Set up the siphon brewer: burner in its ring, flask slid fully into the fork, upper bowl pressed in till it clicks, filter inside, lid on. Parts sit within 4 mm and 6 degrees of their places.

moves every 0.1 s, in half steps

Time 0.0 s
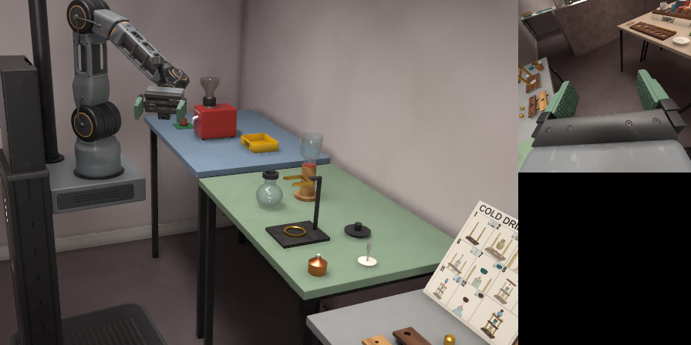C521 R442595591494518402400498505094e378546676

hold
B500500497
B502500489
B504500476
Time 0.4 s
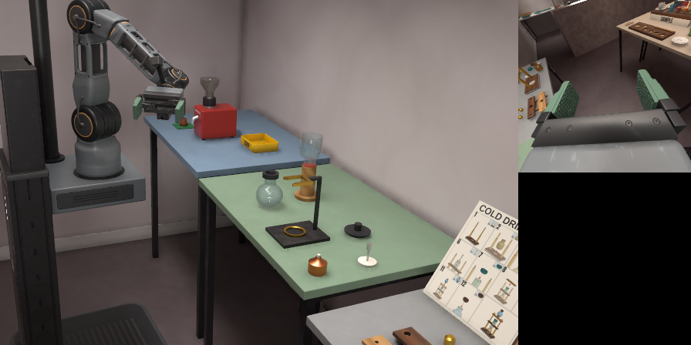C521 R441595590493518402400498506094e379546676

B505500463
B507500453
R498500497 B508500445
B510499437
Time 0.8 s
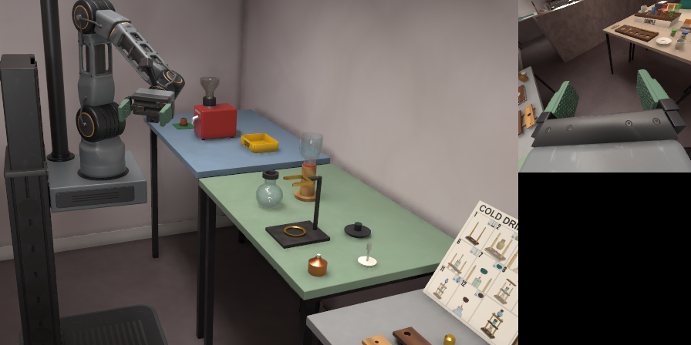C521 R432595581479518404402498521094e382546675

B510499429
B511499424
B512499422
B513499419
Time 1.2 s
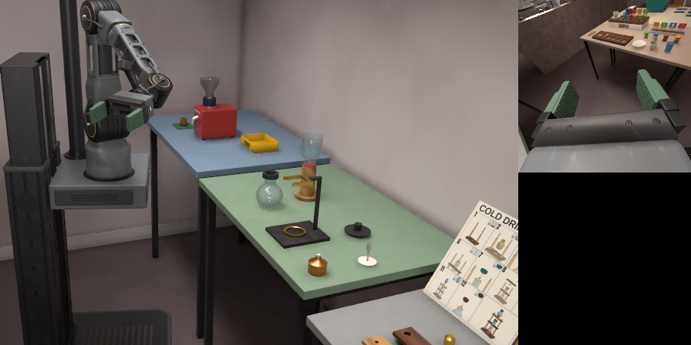C521 R415595571458518411410498542094e388546673

B512499419
B512499420
B511499424
B510499430
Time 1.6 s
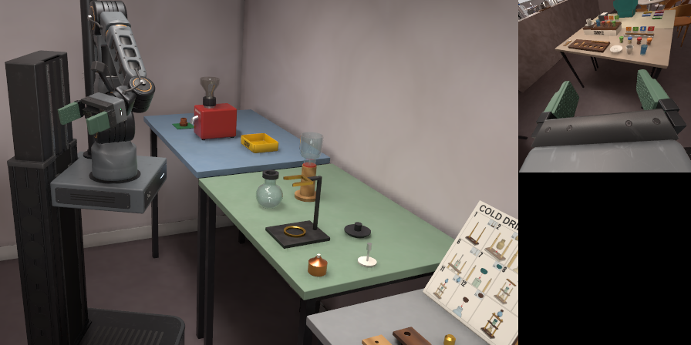C521 R396595564439518423422498562094e393546670

B509499437
B509499446
B507499456
R501500502 B505500466
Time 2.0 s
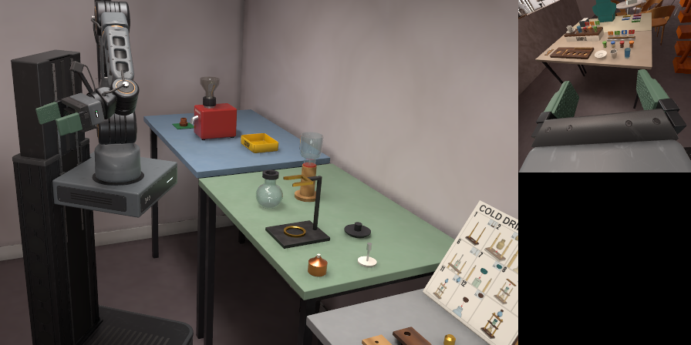C521 R383595562428518433432498573094e397546667

B503500478
B502500489
R503500500 B502500502
R502500499 B504500517
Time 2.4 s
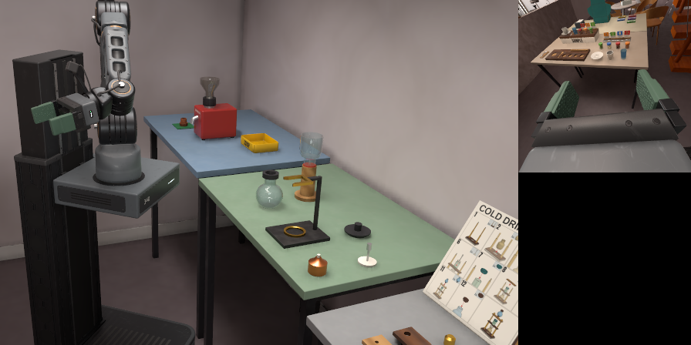C521 R381595562426518435434498575094e398546667

B508500534
R504500499 B512500549
B515501561
B517501570
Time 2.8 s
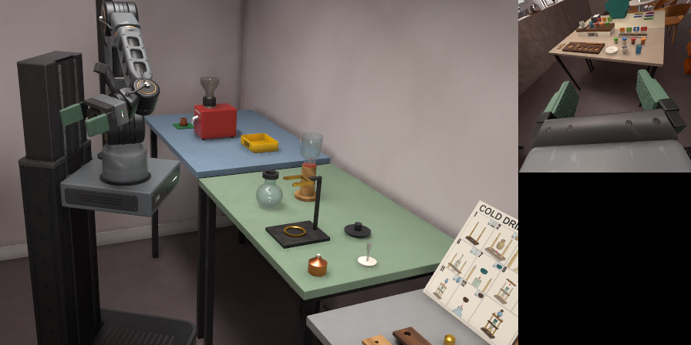C521 R403595562437518425423498564094e402546667

B518501574
B518501575
B518501573
B517501566
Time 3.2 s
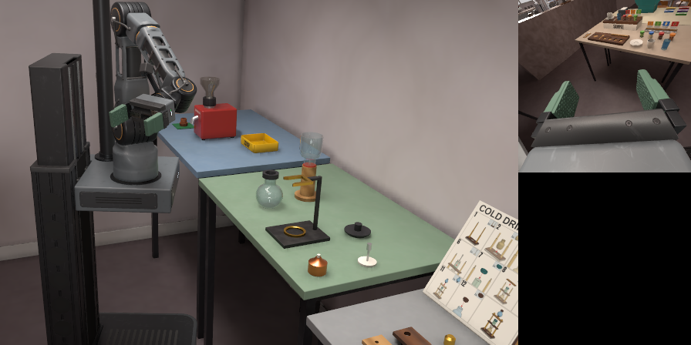C521 R433595567454518413412498547094e410546670

B515501557
B511500544
B507500529
B503500513
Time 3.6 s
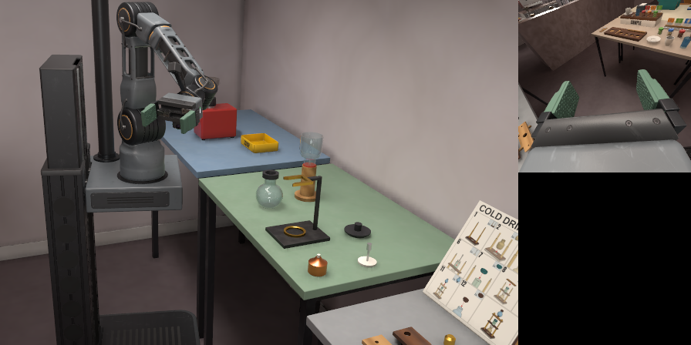C521 R449595572464518408407498536094e414546672

R497500500
hold
R499500498
hold
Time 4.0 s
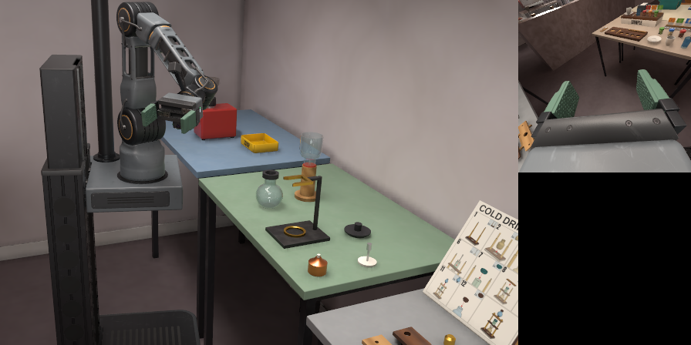C521 R448595572464518408407498536094e414546672

hold
hold
hold
R511502501504494499490
R524506502510488500500
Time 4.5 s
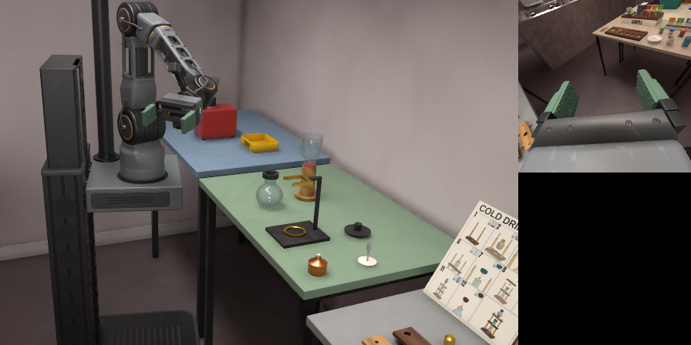C521 R449595572465519408406498535094e414546673

R538508501516480501500
R551512501518474501500
R557514502520470500500
R560516502521470501500
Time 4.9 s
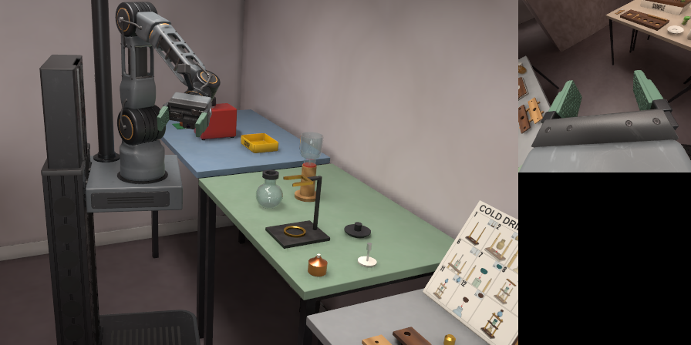C521 R459598572481531407402494518084e413546673

R561518503521468501500
R562520505520466502500
R562522505517466502500
R562524505517466502500
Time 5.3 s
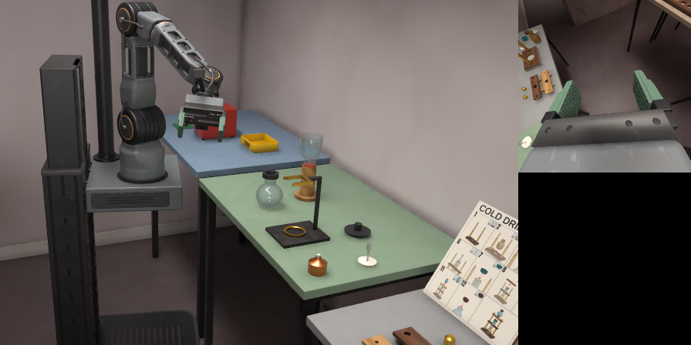C521 R470601573500543410400492496084e414546672

R563526507514464502500
R562526508514464502500
R562528508514464502500
R562530505511464501500
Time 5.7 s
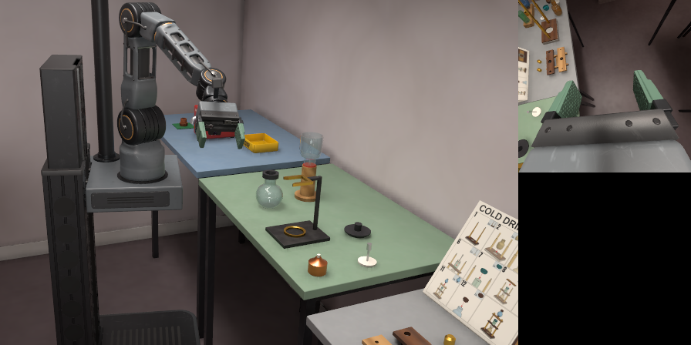C521 R485607575524554419406492467084e417546669

R562534505510464500500
R562538505510462500500
R564544504508462501500
R562548502507464499500
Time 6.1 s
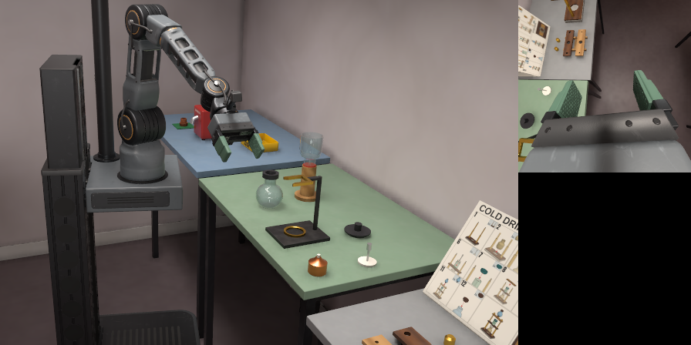C521 R499616576544559432418495443084e423547663

R561554503508462497500
R558558506508462497500
R555562508505462494500
R553568512504464492500
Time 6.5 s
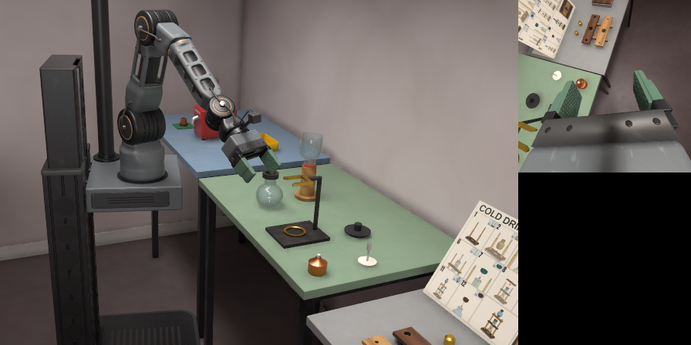C521 R511628577562561450437501423084e432550653

R551572514503464490500
R549574518501464489500
R547576522500464487500
R546576523498466484500
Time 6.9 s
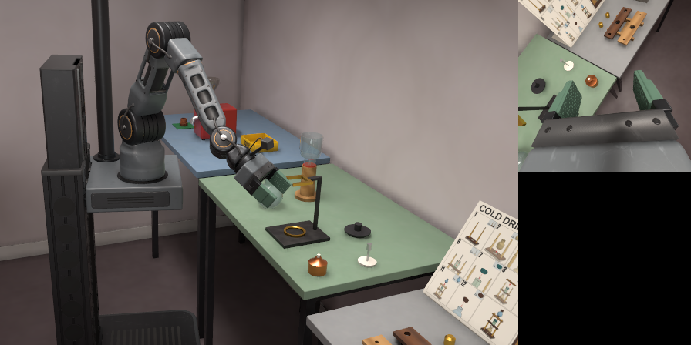C521 R522643581577555469459506409084e442557642

R546578523495466481500
R545580526494468479500
R542582528493470478500
R542580531492472476500
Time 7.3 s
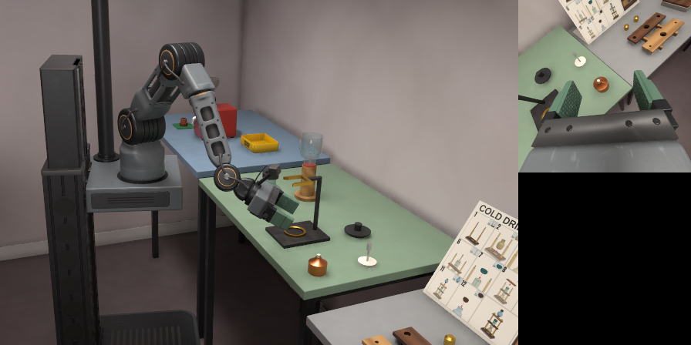C521 R531660586590542486482506402084e453570629

R541574524490476475500
R541566517490480477500
R533554510492488483500
R525538506495494491500
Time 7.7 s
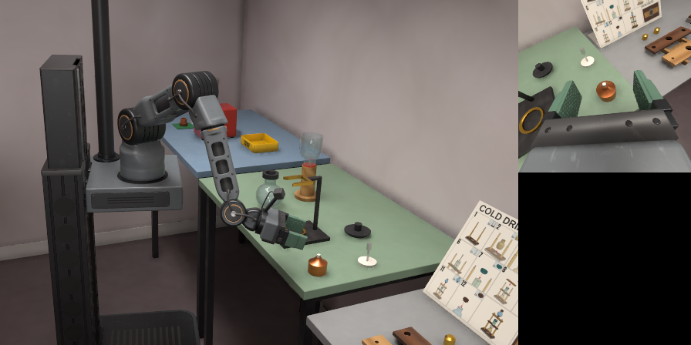C521 R540674590596527497497501400084e462586621

R512518503
hold
hold
R500500500
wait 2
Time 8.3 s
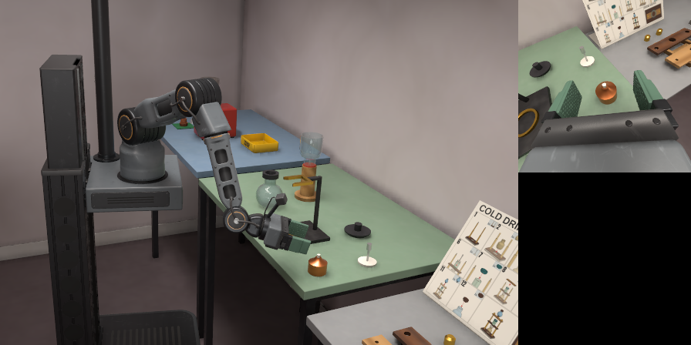C521 R541676590597526498498500400084e464589620

R508518504
R518536507
R526550508
R529550508
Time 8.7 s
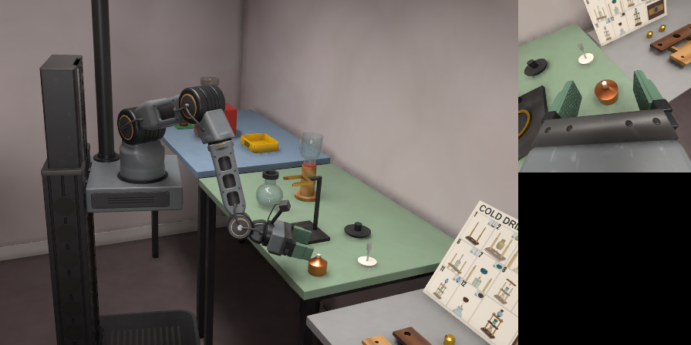C521 R545682591597526498498500400084e467595620

R528548506
R525540503501500502460
R524534502501500502460
R520528500500500500460
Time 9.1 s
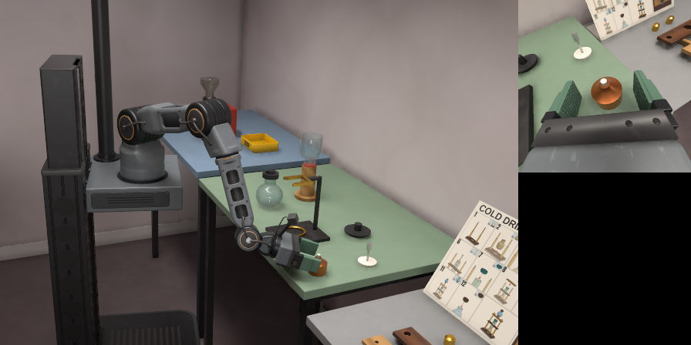C521 R550691592596526499498500400084e471604620

R510516500
R503504500500500500460
R500498500500500500464
hold
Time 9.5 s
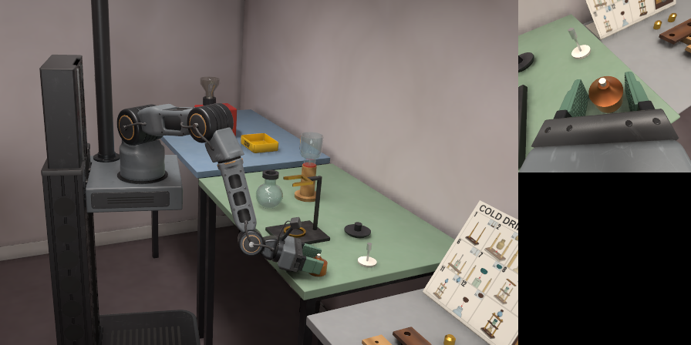C521 R552693592597526499498500400056e472606620

R500500500
hold
hold
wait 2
R497478502
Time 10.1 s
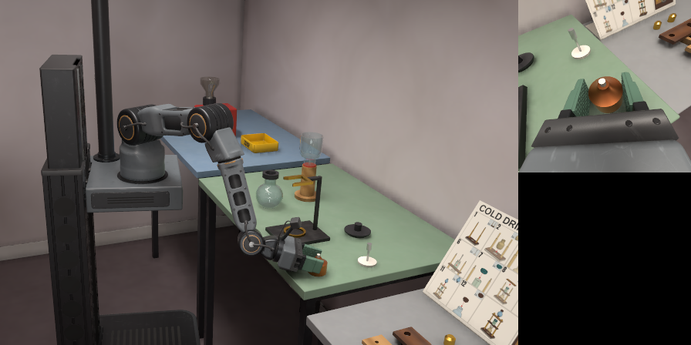C521 R551693592596526499498500400051e472606620

R492456506500496500500
R473438518500482500500
R451436535498470501500
R435446553500462500500
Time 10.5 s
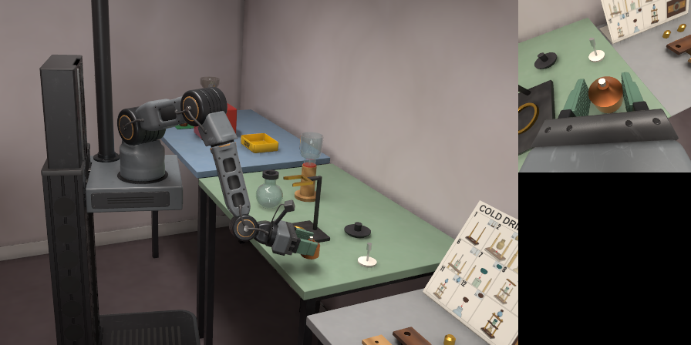C521 R544681597596527512513500401051e468595620

R427466569500460500500
R427488579500460500500
R429502585500458500500
R443516593500458500500
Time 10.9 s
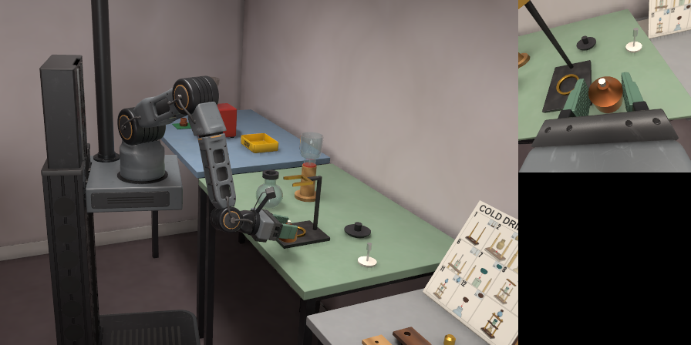C521 R530679614588527539540500409051e462588620

R456524597500460500500
R478528598500462500500
R495526592500464500500
R513520569500474500500
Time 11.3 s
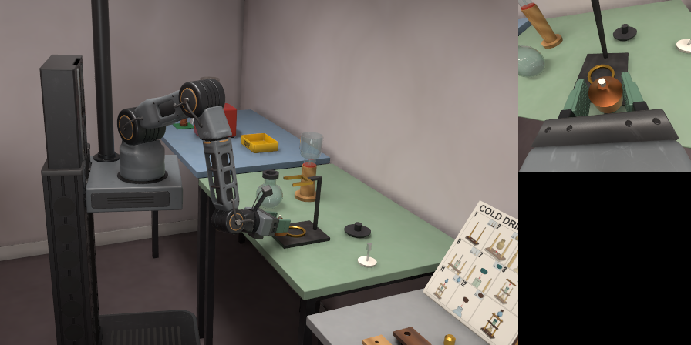C521 R526684633575527560563500422051e466590622

R520512542502486499500
R514506522
R506502508500500500500
hold
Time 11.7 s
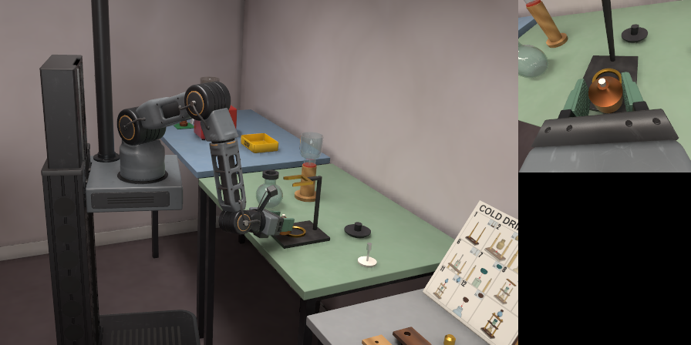C521 R529685637573526563565500424051e470592624

hold
hold
R509500508
R519500518
R527502525
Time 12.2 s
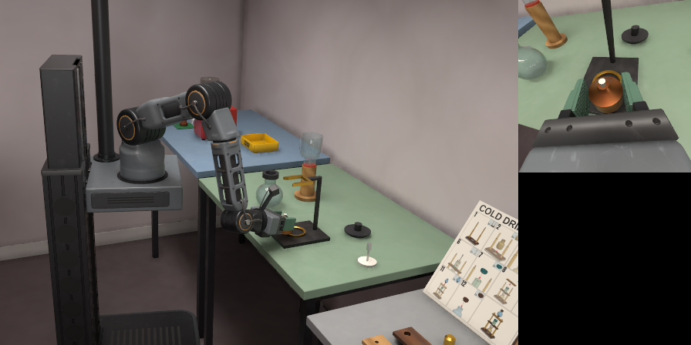C521 R531685639573526563565500424051e471592626

R528502526
R528504526
R527504525
R523506520
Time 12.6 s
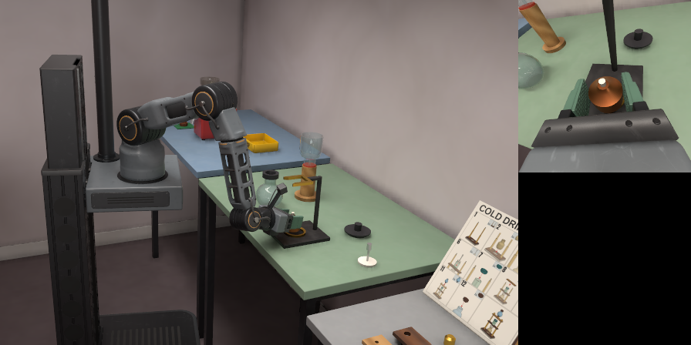C521 R536686645573526563565500424051e475593630

R515510513
R508514507
R501516502
R500516500
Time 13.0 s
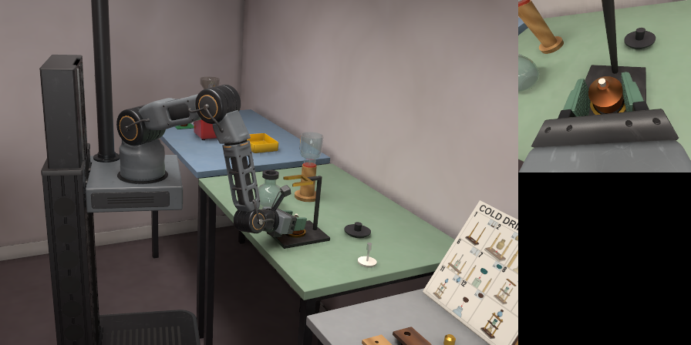C521 R539689646573526563565500424051e477596631

R500514500
R500510500
R500506500500500500500
hold
hold
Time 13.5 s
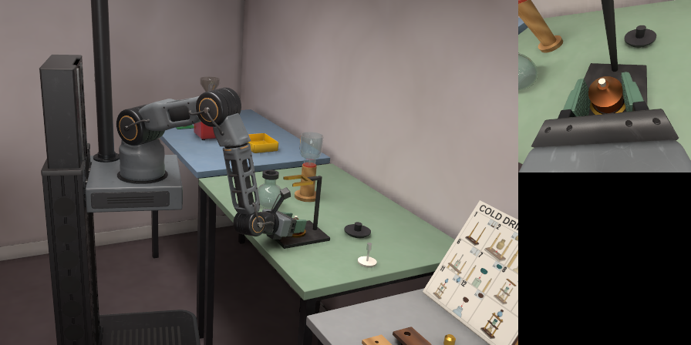C521 R539690646573526563565500424051e477597630

R500500500500500500500
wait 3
R500500500500500500512
hold
hold
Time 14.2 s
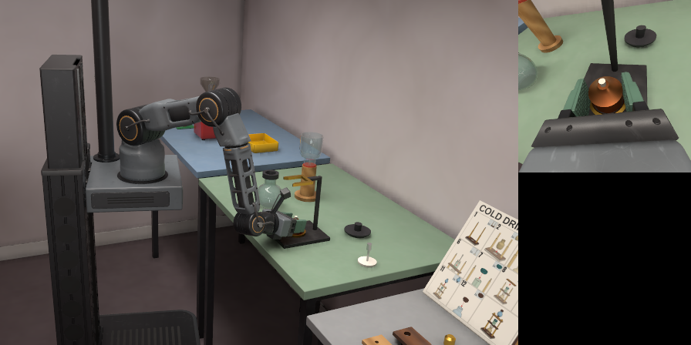C521 R539690646573526563565500424051e477597631

hold
hold
hold
R496496495
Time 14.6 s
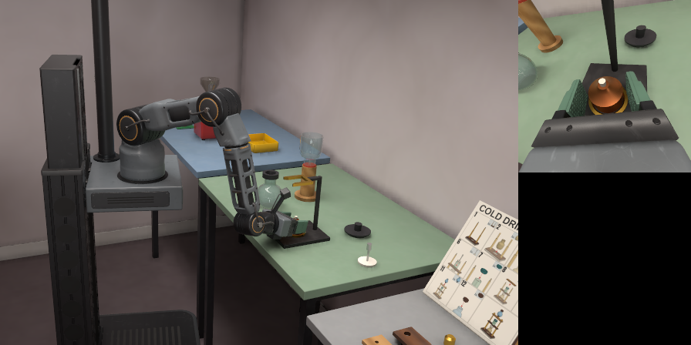C521 R539690646573526563565500424063e477597631

R482488483
R463476475498500501521
R444462477
R435452495495500506500
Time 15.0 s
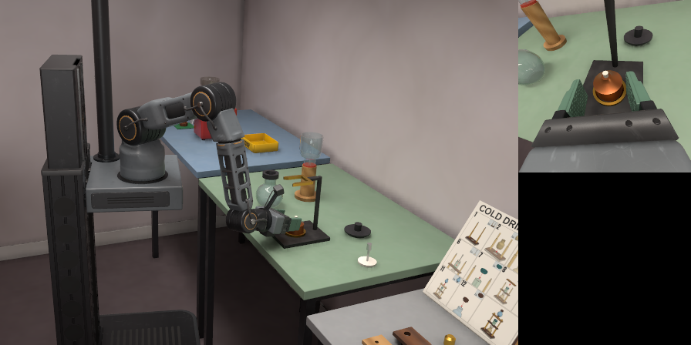C521 R532685642573527563565500424067e472592628

R435446527488502514500
R441444558482504519500
R450444576482504522500
R458448583483504523500
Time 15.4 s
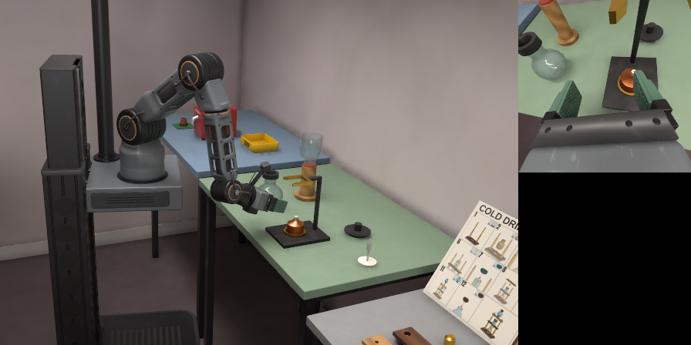C521 R519674652571542557563500422084e463572637

R466450590483504523500
R471456593483504523500
R478460596483504523500
R486464599483504523500
